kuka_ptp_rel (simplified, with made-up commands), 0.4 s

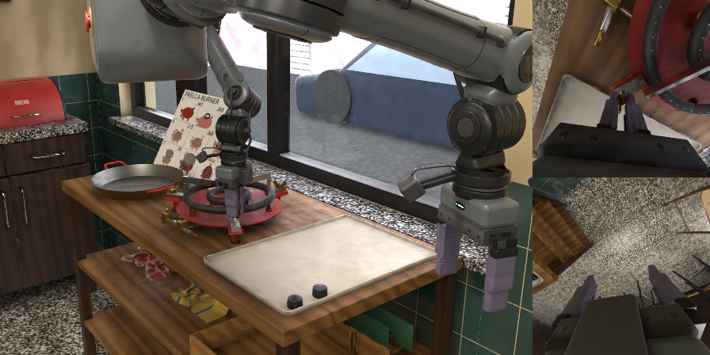R joints -28 91 11 108 -73 -4 108, 336 -519 1117, 0 0 -100, 0 -100 0, 94. L joints 66 61 -124 121 -43 -36 88, 230 290 943, 0 -1 -100, 76 65 0, 16. Torso joints 648. Base. Camera -124 -1126 1484, 28 91 -30, 95 -30 -1

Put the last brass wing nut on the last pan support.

L: PTP_REL {A1 -0.77, A2 -0.54, A3 -0.01, A4 -1.18, A5 1.02, A6 0.14, A7 -0.76}
L: GRIP(0.1)
